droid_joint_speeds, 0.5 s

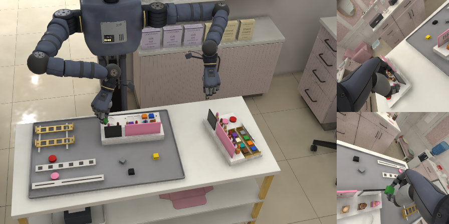R joints 92 25 -104 114 -126 102 -56, 500 -102 157, 3 -6 -100, 82 -57 6, 8, tips 15 31 124, 16 65 125, 6 44 64, -10 41 57, -22 41 52. L joints 89 92 -92 122 70 -54 31, 460 390 197, 0 0 -100, -100 10 0, 21, tips 15 -22 124, 15 -72 125, 6 -44 74, -10 -40 66, -21 -39 60. Torso joints 758. Base. Camera 1764 -156 1468, -68 19 -71, 22 97 5

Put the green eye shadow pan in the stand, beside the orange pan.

[0.13, -0.60, -0.14, 0.11, 0.06, -0.03, 0.13, 1.00, 0.002, -0.002, 0.001, 0.000, 0.000, 0.000, 0.000, 0.000, 0.000, -0.002, 0.001, -0.002, 0.000, 0.000, 0.000, 0.00, 0.00, 0.00, 0.00, 0.01, -0.01, 0.00, 0.78, 0.000, 0.000, 0.000, 0.000, 0.000, 0.000, 0.000, 0.000, 0.000, 0.000, 0.000, 0.000, 0.000, 0.000, 0.000, -0.002, 0.000, 0.000, 0.000]
